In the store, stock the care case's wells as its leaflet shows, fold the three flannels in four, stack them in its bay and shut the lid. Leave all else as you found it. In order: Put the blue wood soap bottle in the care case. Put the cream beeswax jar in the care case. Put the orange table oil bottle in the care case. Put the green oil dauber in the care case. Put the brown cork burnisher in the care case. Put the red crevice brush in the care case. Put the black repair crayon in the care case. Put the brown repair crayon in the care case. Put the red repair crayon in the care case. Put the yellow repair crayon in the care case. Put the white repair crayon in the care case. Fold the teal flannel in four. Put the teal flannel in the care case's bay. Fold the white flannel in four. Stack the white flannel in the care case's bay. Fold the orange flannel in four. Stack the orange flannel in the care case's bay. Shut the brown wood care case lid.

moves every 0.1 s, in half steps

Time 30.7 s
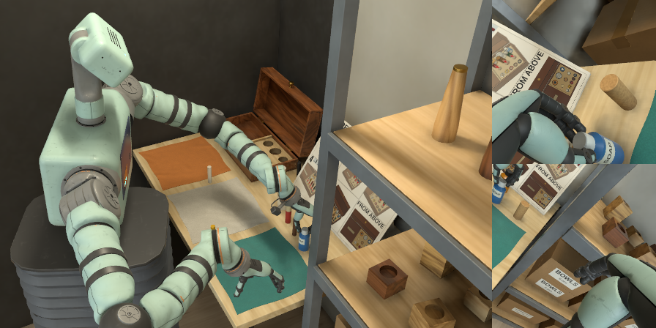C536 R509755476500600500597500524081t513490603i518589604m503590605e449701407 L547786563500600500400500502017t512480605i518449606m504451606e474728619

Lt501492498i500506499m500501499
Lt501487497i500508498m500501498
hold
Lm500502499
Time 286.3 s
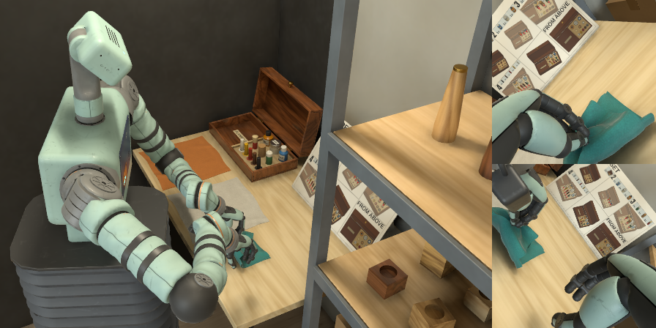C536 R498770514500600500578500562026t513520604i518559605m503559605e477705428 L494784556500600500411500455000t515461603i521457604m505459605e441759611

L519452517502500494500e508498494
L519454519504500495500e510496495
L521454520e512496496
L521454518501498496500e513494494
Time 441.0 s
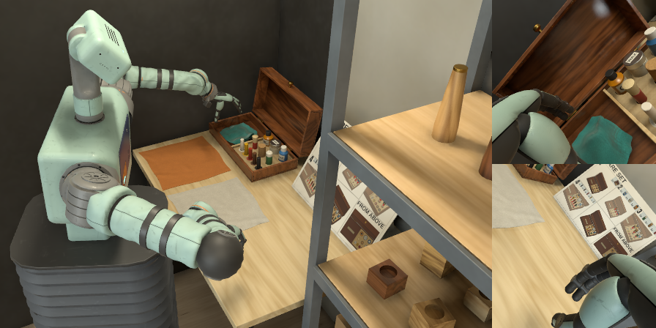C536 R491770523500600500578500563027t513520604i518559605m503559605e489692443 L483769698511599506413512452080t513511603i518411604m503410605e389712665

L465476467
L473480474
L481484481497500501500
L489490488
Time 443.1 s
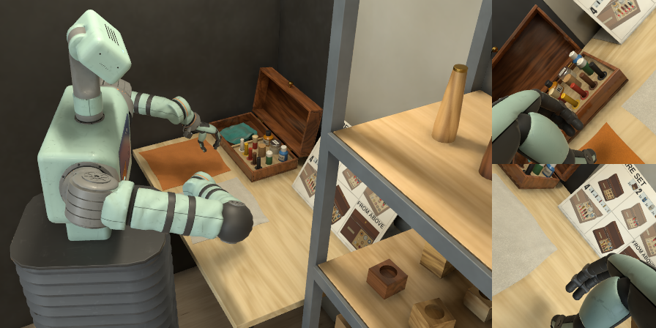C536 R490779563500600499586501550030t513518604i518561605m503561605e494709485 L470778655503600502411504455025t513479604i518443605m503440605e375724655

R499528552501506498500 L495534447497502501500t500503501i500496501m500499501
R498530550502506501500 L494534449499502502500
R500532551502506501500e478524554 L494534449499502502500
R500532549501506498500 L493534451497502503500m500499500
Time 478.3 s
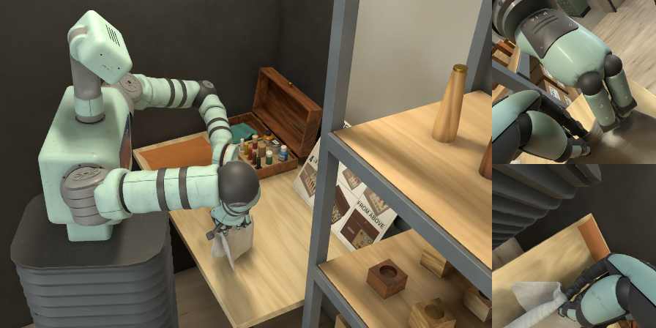C536 R486771546520597513449498586000t512533604i517547604m502543607e496673475 L497771552501600500449500586000t512470606i518457606m502459605e466715643

R480486535 L480486535
R478490535 L480490535
R480492535 L481492536
R481494531 L483494532
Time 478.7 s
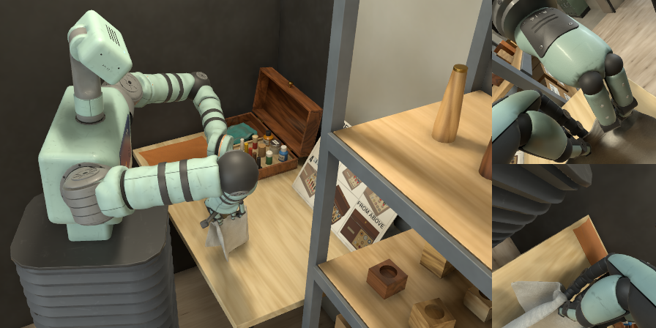C536 R482769554520597513449499586000t512533604i517547604m502543607e496672482 L493769560501600500449500586000t512470606i518457606m502459605e460712650

R483496526 L484496528
R487496521 L487496521
R489496513 L490496516
R494496506
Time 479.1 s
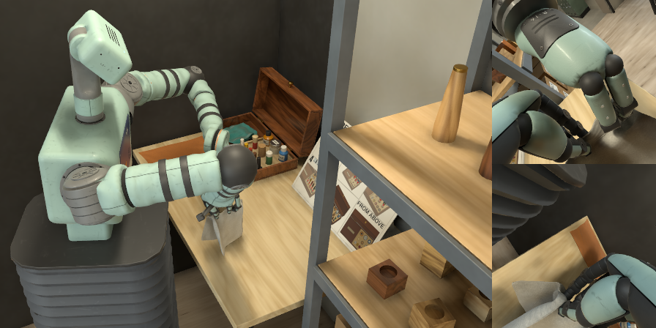C536 R480768559520597513449498586000t512533604i517547604m502543607e496672486 L490768566500600500449500586000t512470606i518457606m502459605e456709654

hold
hold
hold
hold
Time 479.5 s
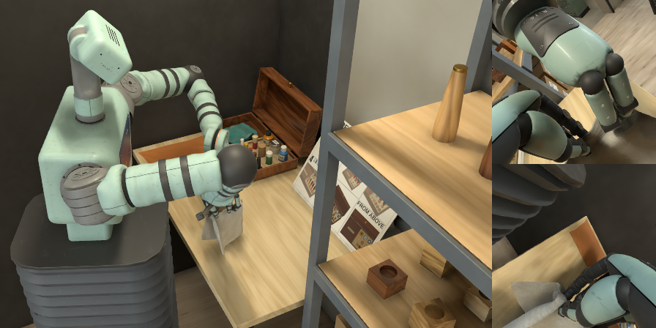C536 R479768560520597513449498586000t512533604i517547604m502543607e496672487 L490768566500600500450500586000t512470606i518457606m502459605e456709654

hold
hold
hold
hold
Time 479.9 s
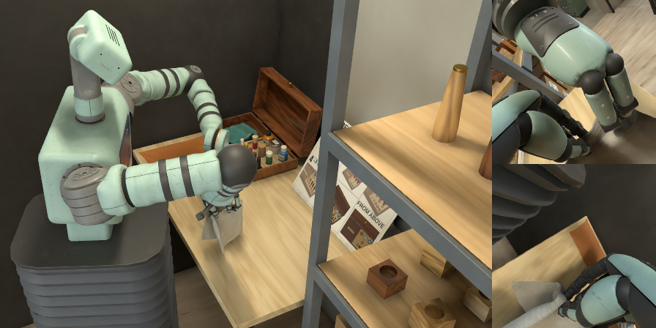C536 R479768560520597513449498586000t512533604i517547604m502543607e496672487 L490768566500600500450500586000t512470606i518457606m502459605e456709654

hold
hold
hold
hold
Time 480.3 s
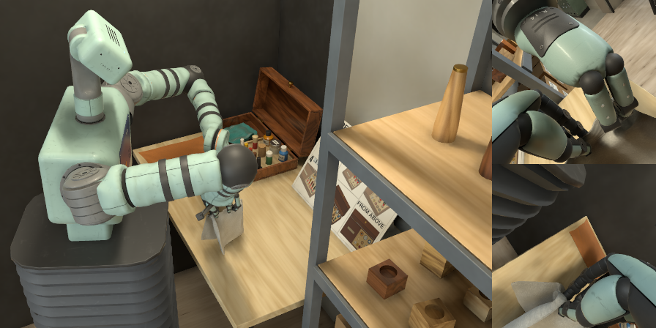C536 R479768560520597513449498586000t512533604i517547604m502543607e496672487 L490768566500600500450500586000t512470606i518457606m502459605e456709654

hold
hold
hold
hold
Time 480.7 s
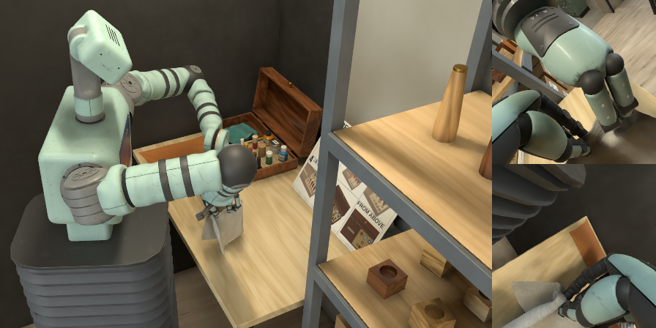C536 R479768560520597513449498586000t512533604i517547604m502543607e496672487 L490768566500600500450500586000t512470606i518457606m502459605e456709654

hold
R494498504 L494498506
R490498511 L491498514
R487498519 L487498521
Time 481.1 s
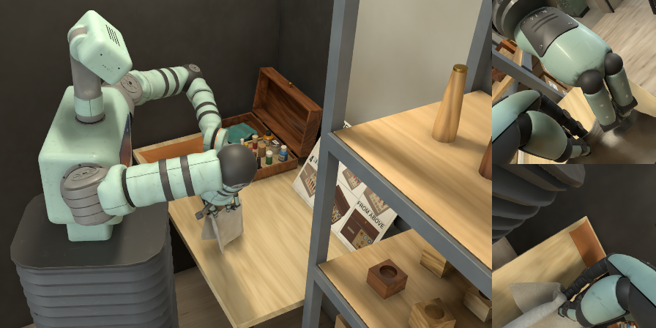C536 R479768561520597513449498586000t512533604i517547604m502543607e496672488 L489768567500600500450500586000t512470606i518457606m502459605e454708655

R485500525501502498500 L485498526
R482500528 L484500528
R482500528 L484500528
R487508519 L488508521
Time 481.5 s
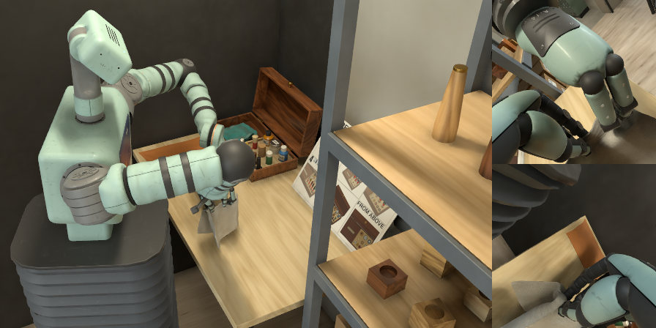C536 R476769568521597513450499587000t512533604i517547604m502543607e495674494 L486769574501600500450500586000t512470606i518457606m502459605e449705660

R490516509502500501500 L492516510
R501518492 L502518494
R508516477 L510516478
R513510468 L513508468
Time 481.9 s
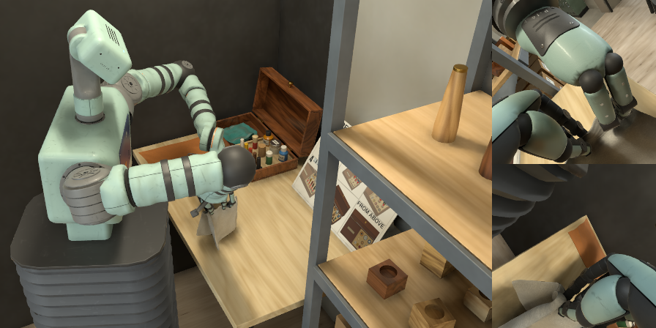C536 R476773567520597514450498587000t512533604i517547604m502543607e496678493 L486773573500600500450500586000t512470606i518457606m502459605e449708659

R514504465 L515502467
R514500465 L515500467
R514500467 L514500467
R512500466 L514500467
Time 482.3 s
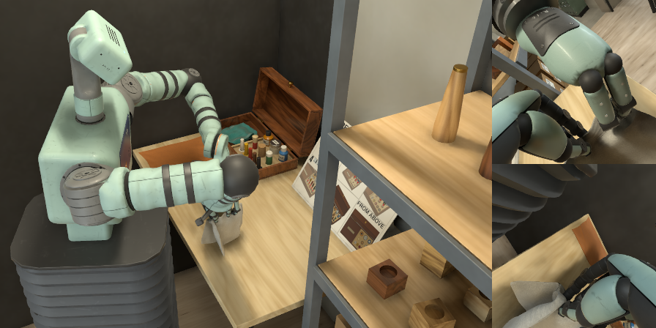C536 R479774560520597514450498587000t512533604i517547604m502543607e497679486 L490774567500600500450500586000t512470606i518457606m502459605e454712654

R512500466 L515500467
R514502467 L515502467
R514504467 L515504467
R514506467 L514506467
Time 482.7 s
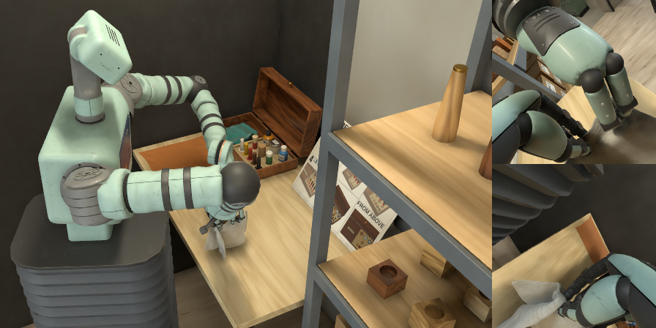C536 R483775553520597514450498587000t512533604i517547604m501543607e497679480 L493775560500600500450500586000t512470606i518457606m502459605e460716648

R514510467 L513508468
R511512468 L513510468
R512510470 L515510469
R512510470 L514512471
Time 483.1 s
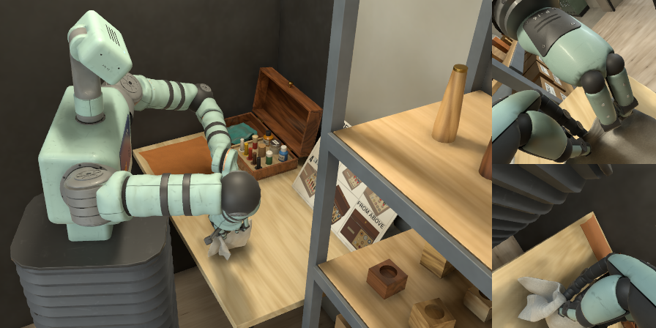C536 R486777547520597514450498587000t512533604i517547604m502543607e497680474 L497777553500600500450500586000t512470606i518457606m502459605e464720642

R512512470 L512512470
R512516472 L512514472
R511518474 L511518474500500500500
R509520473 L511522474
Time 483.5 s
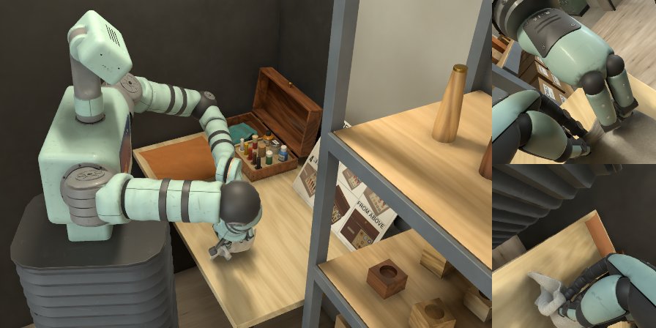C536 R489781541520597514450498586000t512533604i517547604m502543607e497683469 L500781547500600500450500586000t512470606i518457606m502459605e467723636

R509520473 L510522476
R510522476 L510520476
R508522475 L510520476
R508522475 L510522476
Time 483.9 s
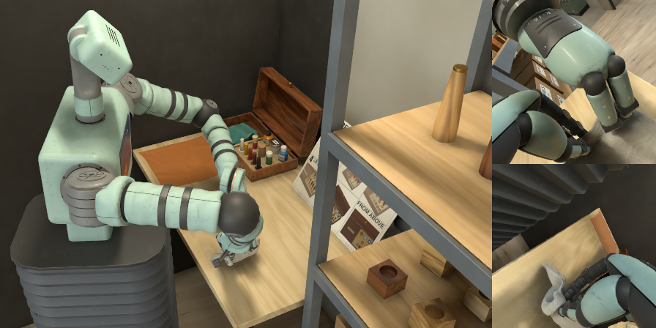C536 R491787535520597514450498587000t512533604i517547604m501543607e497687465 L502786542500600500450500586000t512470606i518457606m502459605e468727630

R510520476 L510522476
R510520476 L510522478
R508520477 L510522478
R508522477 L510522476
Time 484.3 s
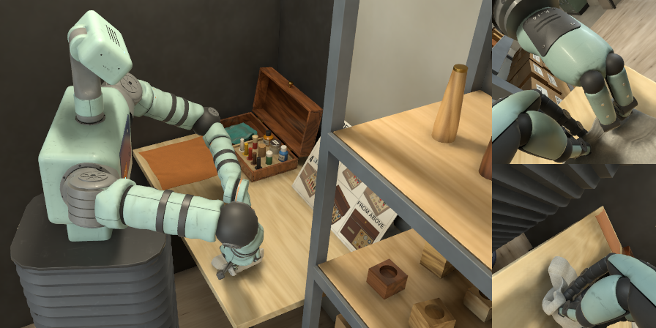C536 R494792530520597514450498587000t512533604i517547604m501543607e496691462 L505792537500600500450500586000t512470606i518457606m502459605e470730624

R510522476 L510520476
R511518474 L512518477
R512514472 L513514475
R511510474 L511510474
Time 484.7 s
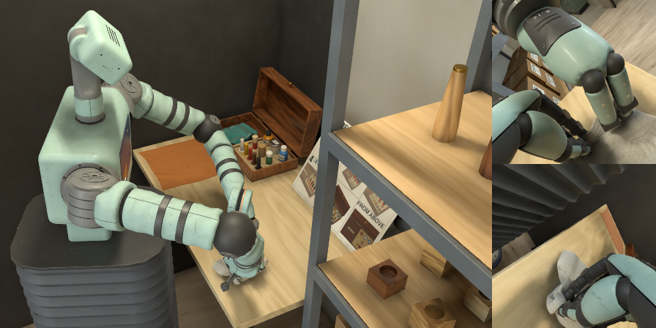C536 R497797525520597514450498587000t512533604i517547604m501543607e495694459 L508796531500600500450500586000t512470606i518457606m502459605e471733617

R508506477 L510506476
R506502481 L508502482
R505500487 L506500487
R502498494 L502500494
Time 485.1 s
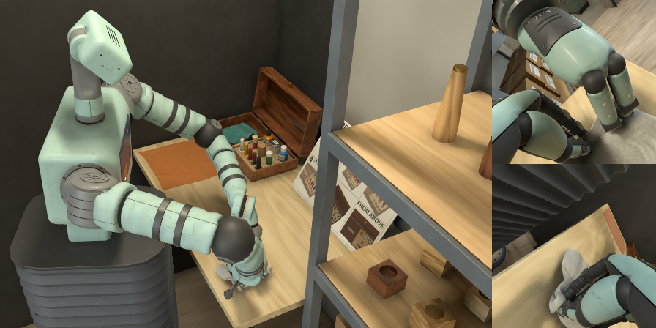C536 R499798520520597514450498587000t512533604i517547604m501543607e494695456 L510798527500600500450500586000t512470606i518457606m502459605e472733613

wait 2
Rt504526487i500488495m503487493
Rt503517492i501494497m502494495
Rt501499498i501505500m501508498
Rt501487500i501512502m501516499
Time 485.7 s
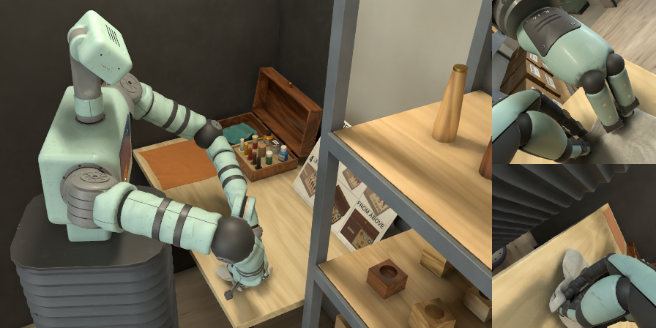C536 R499798520520597514450498587001t512533604i518548603m502545606e494695456 L510798527500600500450500586000t512470606i518457606m502459605e472734612

Rt500484501i500513502m501516499
Rm501512500
Ri500504500
Rt500498500m500501500
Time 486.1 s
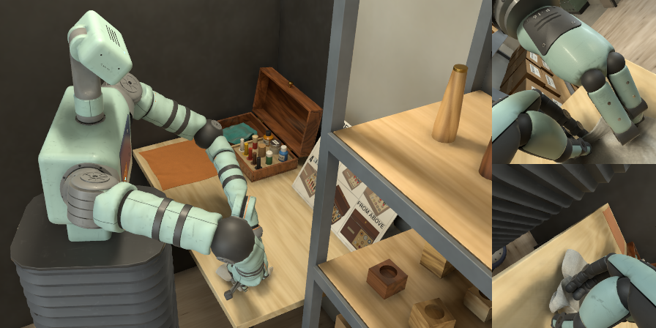C536 R499798520520597514450498587030t512518605i518561605m503561605e494695456 L510798527500600500450500586000t512470606i518457606m502459605e472734612

hold
hold
R498498499
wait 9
R494484498
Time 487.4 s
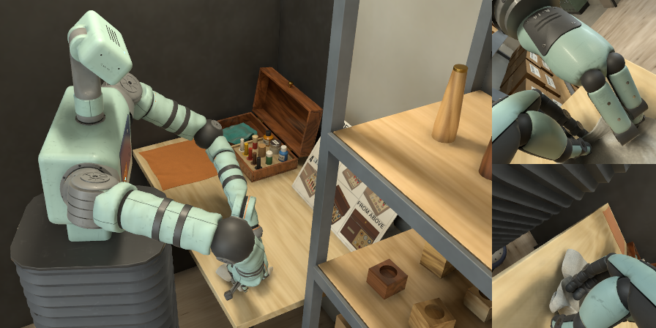C536 R499798520520597514450498587030t512518605i518561605m503561605e494695456 L510798527500600500450500586000t512470606i518457606m502459605e472734612

R492470493
R489462488498502499500
R484456484497506501500
R484452480498516506500
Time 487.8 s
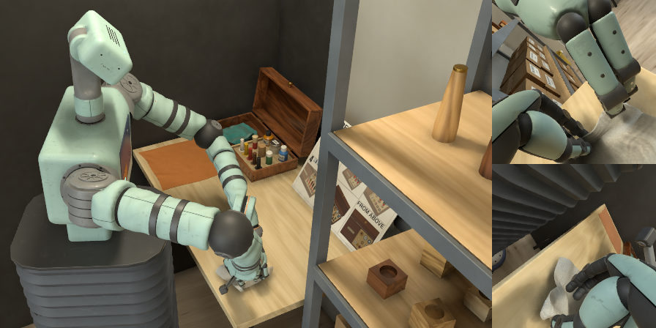C536 R496789517520597512454499589030t512518605i518561605m503561605e494688453 L510798527500600500450500586000t512470606i518457606m502459605e472734612

R485452476497524508500
R486454472496530507500
R487456470496532507500
R489460475496528507500
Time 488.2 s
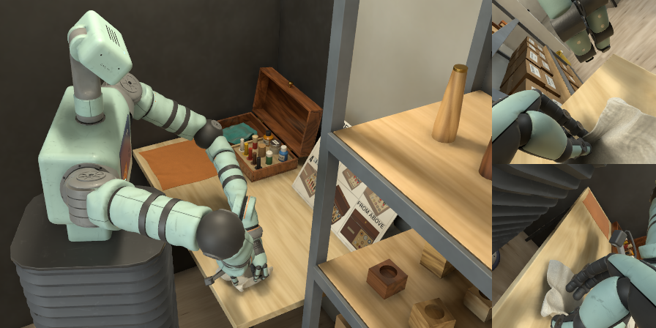C536 R494780510517598505475499597030t512518605i518561605m503561605e489679444 L510798527500600500450500586000t512470606i518457606m502459605e472734612

R490466480497524508500
R493474483498520506500
R494480487499514504500
R496488494
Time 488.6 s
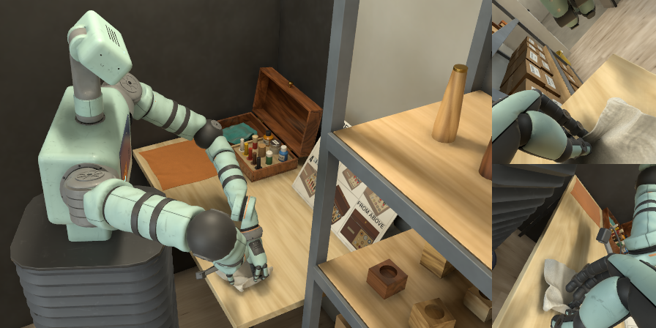C536 R492775507514599502488500599030t512518605i518561605m503561605e486675438 L510798527500600500450500586000t512470606i518457606m502459605e472734612

R496494499500502500500
hold
hold
L506496502500492500500
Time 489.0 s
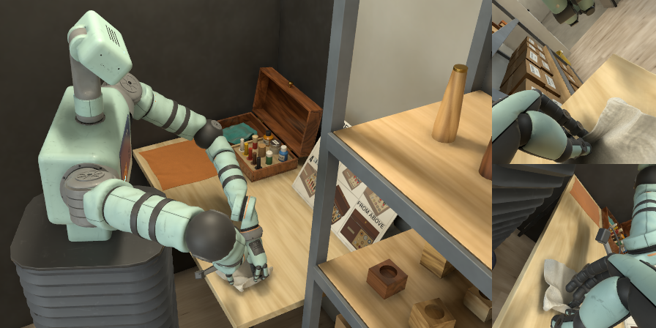C536 R492775507514599502488500599030t512518605i518561605m503561605e485674438 L510798527500600500449500586000t512470606i518457606m502459605e472734612

R500496500498502499500 L512496502500484500500
R498496499500504500500 L516496503500476500500
R496496499499506502500 L520496505500472500500
R499494497499506502500 L522496503501470498500
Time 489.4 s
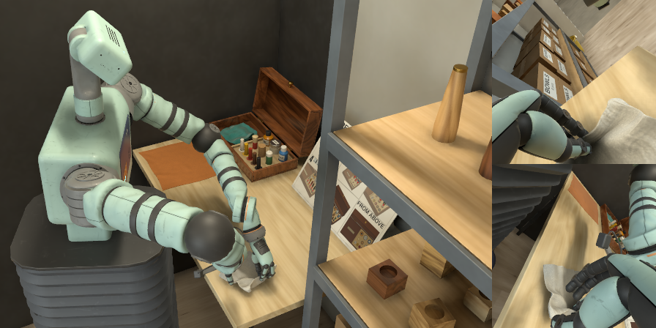C536 R492774506513599501492500600030t512518605i518561605m503561605e485674437 L514798527499600500434499575000t511470606i518457606m502459605e470736611

R499494497500504500500 L521496505501466498500
R496494499500504500500 L523496508499466497500
R496494499500506500500 L522496510499466497500
R498494499499506502500 L523496514499466497500
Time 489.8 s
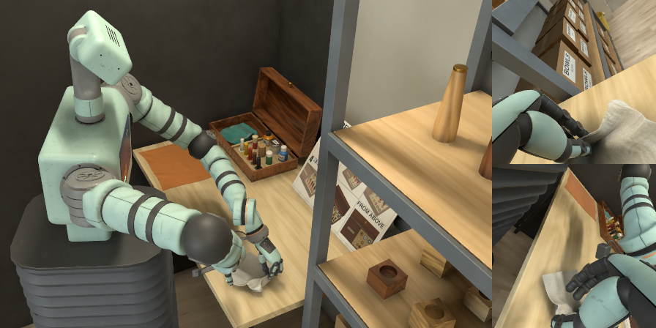C536 R492774505513599501496500600030t512518605i518561605m503561605e484674436 L520798529500600500416500555000t511470606i518458606m502459605e468740608

R498494499499506502500 L522496516499468497500e494508487
R499496497500506500500 L522496516499468497500e496508486
R497496497500504500500 L521496518499466496500e493510485
R497494497500504500500 L521496520501466496500e491512484
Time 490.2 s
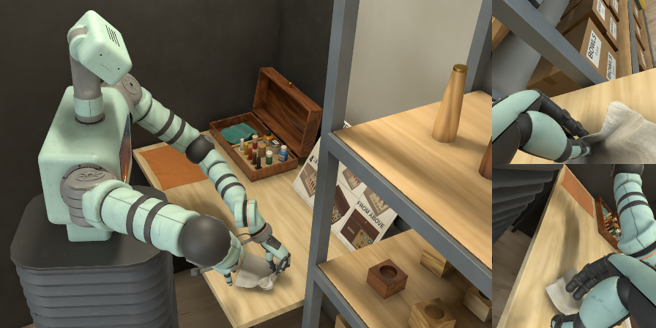C536 R492773505512599500499500600030t512518605i518561605m503561605e483674434 L525797532502600499405502532000t511470606i518458606m502459605e466743605

R498494499500506500500 L520496522501466498500
R496496499499506502500 L519498525499466497500
R496494499499506502500 L519496525499468496500
R498494499 L518496527501468496500
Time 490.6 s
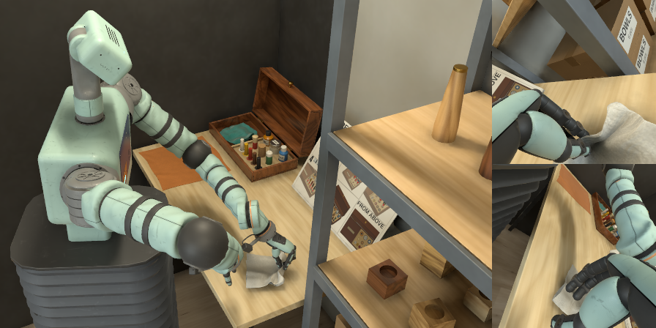C536 R492773504511599499504500600030t512518605i518561605m503561605e482674433 L530797538504600500400504507000t511470606i518458606m502459605e464745602

R498494499500504500500 L516496529501466496500
R499494497502506501500 L515498530501466496500
R497494497501506503500 L514498534501466498500
R496494499499506502500 L511496535501468498500e499504491
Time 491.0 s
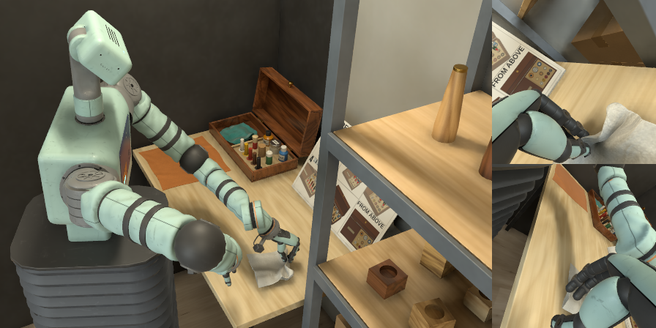C536 R492772503510600500508500600030t512518605i518561605m503561605e481674432 L534797545505600501402505481000t510470605i518458605m501459605e462747599

R498496499500506500500 L510496539501468496500e498502495
R498496499500506500500 L505496546501466496500t506467485e493506496
R498494499499504502500 L502498549501466498500
R496494499499504502500 L497498552501470498500
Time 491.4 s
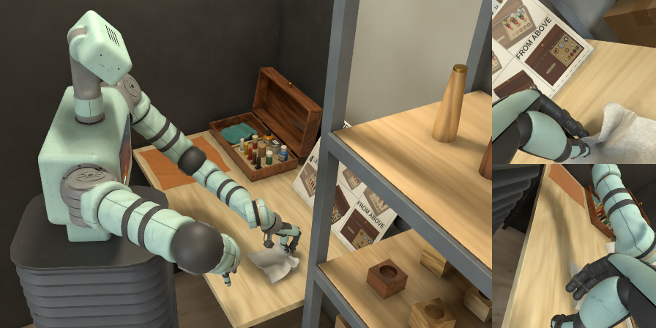C536 R492772503509600499512500599030t512518605i518561605m503561605e480675430 L535797555506600503410507457000t510470605i518458605m501458605e460749598

R498494499500506500500 L495496553501472498500
R498496499500506500500 L491498552501472498500
R498496499499506502500 L490498554503474499500
R498494499 L486498552503476499500
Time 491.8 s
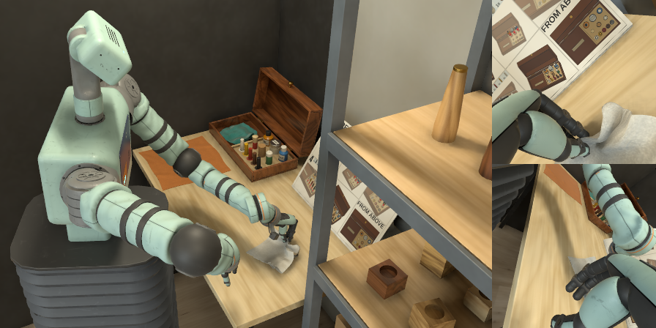C536 R492771502508600499516500599030t512518605i518561605m503561605e479675429 L534797567506600505420508440000t509470606i518458605m501458606e456752600

R498494499500504500500 L483496551501478498500e484508516
R498496499500506500500 L479496550501482498500e482510521
R498496499499506502500 L475498549500484500500e478512522
R498496499499506502500 L473498548500486500500
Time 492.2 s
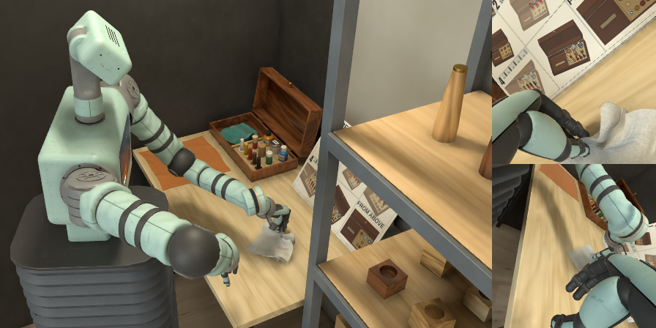C536 R492771502507600498520500598030t512518605i518561605m503561605e479675428 L529797577506600505429508430000t509469605i518458605m501458606e451754604

R498494499500506500500 L473498548502488501500
R498496499502504501500 L471498547502488501500
R498496499501504503500 L470498545500488500500
R498496499499506502500 L472498545500488500500
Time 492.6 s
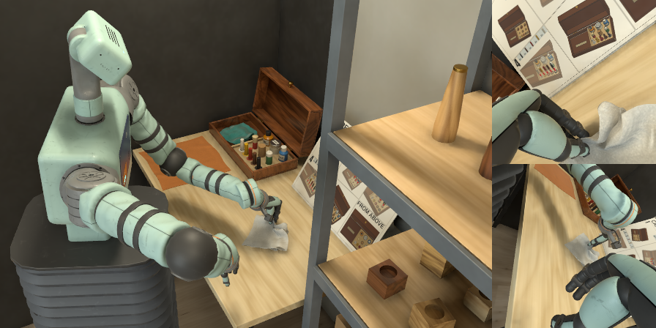C536 R492770501506600499524500597030t512518605i518561605m503561605e478675427 L523797587506600506436509424000t509469605i518458605m501457606e444757609

R498496499500506500500 L471498547502488501500
R498496499500506500500 L471498547500488500500e476506521
R498496499499506502500 L469498547500488500500e475504523
R499496502499504502500 L468496544500488500500e472504520
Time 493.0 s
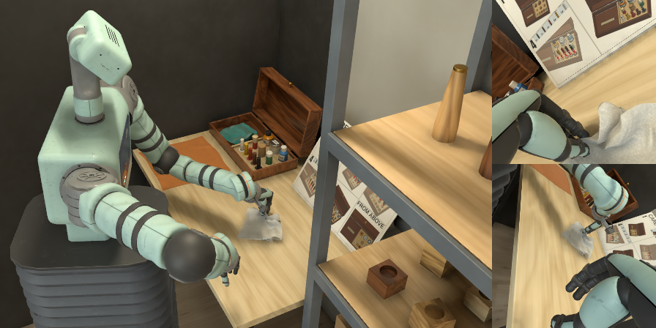C536 R492770501504600498528500596030t512518605i518561605m503561605e477676426 L517797598505600507443509418000t509469605i518458605m501457606e437759614

R499498502501504503500 L468496544500490500500
R500498500501506503500 L467498542502492501500
R500498500500506500500 L465498541502492501500
R499496502500504500500 L463496540500492500500
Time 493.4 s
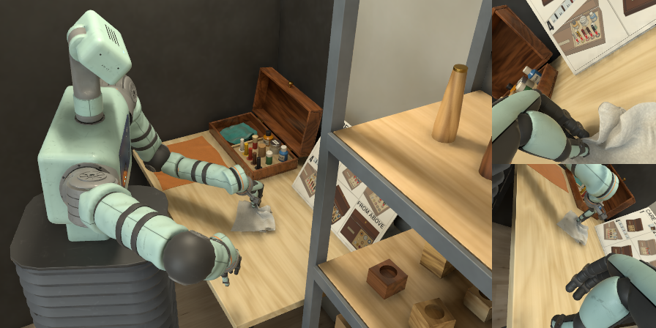C536 R492770501503600499532500595030t512518605i518561605m503561605e477676426 L509797607505600507449509415000t509469605i518458605m501457606e430760618

R499496502501504503500 L463496540500494500500
R499498502501506503500 L463498540500494500500e468498527
L463498540500494500500e469496528
R500498500499504502500 L465496541502494501500e467496523
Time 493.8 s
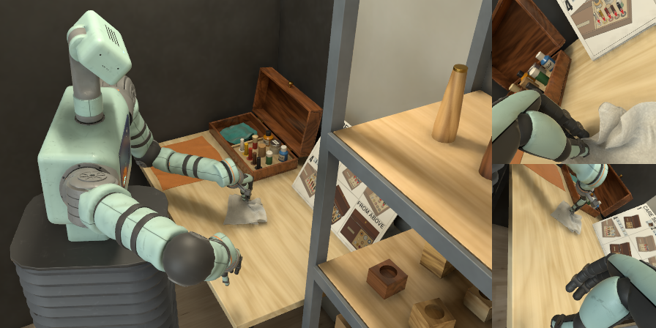C536 R492770501502600499535500594030t512518605i518561605m503561605e477677426 L501797616504600507452509412000t509469605i518458605m501457606e422760624

R500496500499506502500 L466496539502494501500e468496521
R497496501502506501500 L467498535500494500500e470496519
R497498501502504501500 L471498530500494500500e473496516
L477498524500496500500
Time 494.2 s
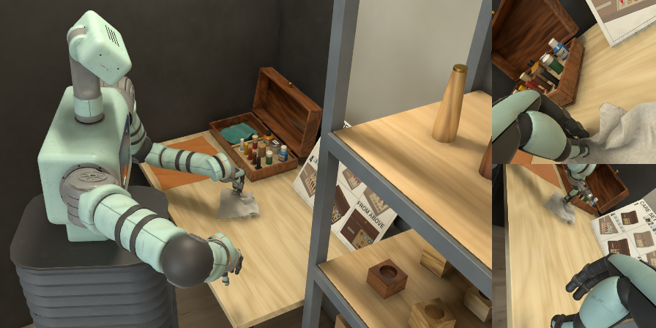C536 R492770501500600500538500592030t512518605i518561605m503561605e476678425 L495797623504600508456509411000t509469605i518458605m501457606e414759628

R500498500500502500500 L483498518500496500500
L490496509
hold
hold
hold
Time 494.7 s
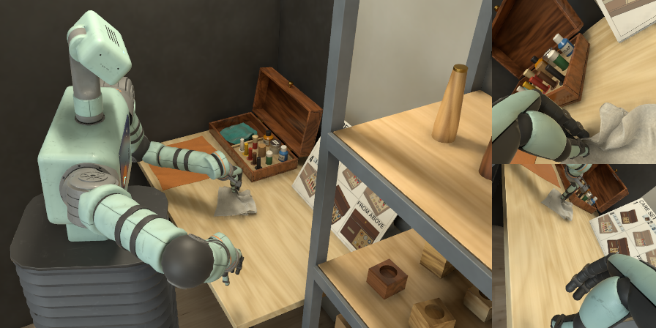C536 R493770501500600500539500592030t512518605i518561605m503561605e476678425 L493797625504600508457509410000t509469605i518458605m501457606e412759629

hold
L491498508500498500500
L482496517500496500500
L475496523500496500500
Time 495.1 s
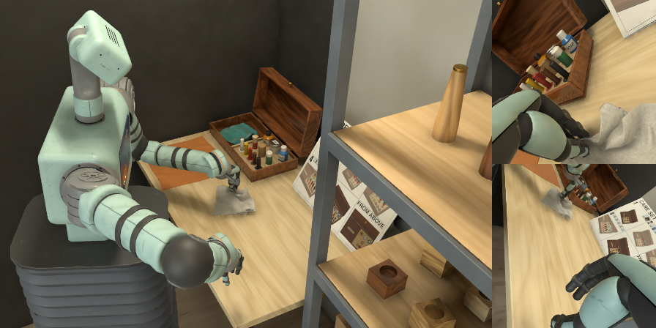C536 R493770501500600500539500592030t512518605i518561605m503561605e476678425 L491796627504600508459509409000t509469605i518459605m501457606e410758630

L469496528500494500500
L466494531502494501500
L466494533502494501500e470486519
L466494533500492500500e470484521
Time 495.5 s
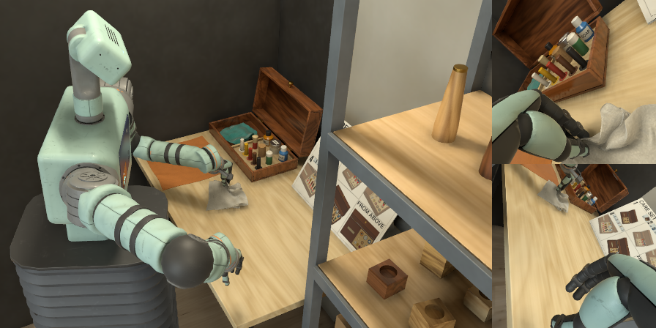C536 R493770501500600500539500592030t512518605i518561605m503561605e476678425 L484796634503600508463509408000t509469605i518459605m501457606e404756633

L465496535500492500500
L465496535500494500500
L466494533500494500500
L466494533502494501500
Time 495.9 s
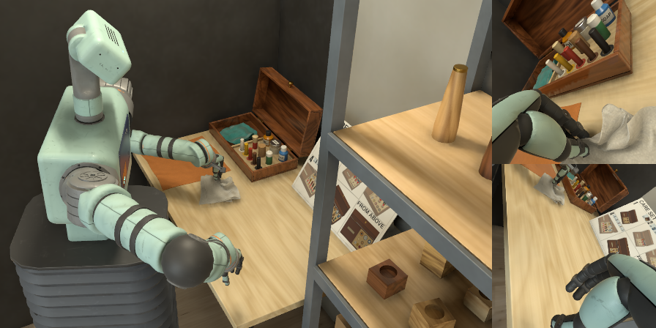C536 R493770501500600500539500592030t512518605i518561605m503561605e476678425 L476795642503600508468509406000t509469605i518459605m501457606e396753637

L468494533502494501500
L468496533500494500500
L467496535e471474524
L467494535500498500500e472470526
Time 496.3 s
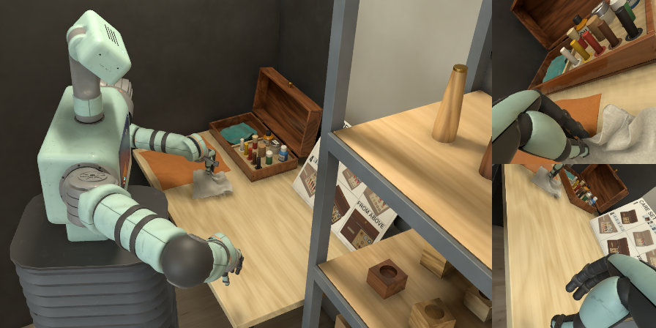C536 R493770501500600500539500592030t512518605i518561605m503561605e476678425 L469795649502600509471509405000t509469605i518459605m501457606e390748641

L469494536e471472522
L469494536500498500500e472470520
L469494536500496500500e473470518
L469496536e473470518
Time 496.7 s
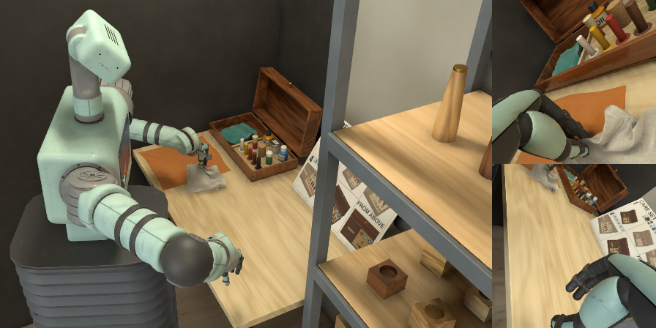C536 R493770502500600500539500592030t512518605i518561605m503561605e476678425 L463794657502600508472509404000t509469605i518459605m501457606e383741645

L469496536e473468518
L469494536e475466517
L471494536e477464518
L472496539503502499500
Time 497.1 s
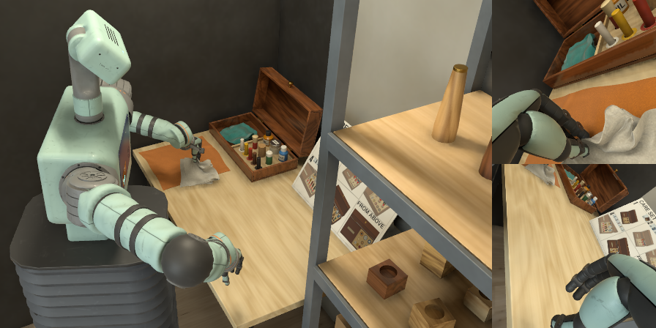C536 R493770502500600500539500592030t512518605i518561605m503561605e476678425 L456794666502600509472509404000t509469605i518459605m501457606e378734650

L476496540503504499500
R498496499 L478496541502506501500
L479496542502510501500
L481496542501512498500
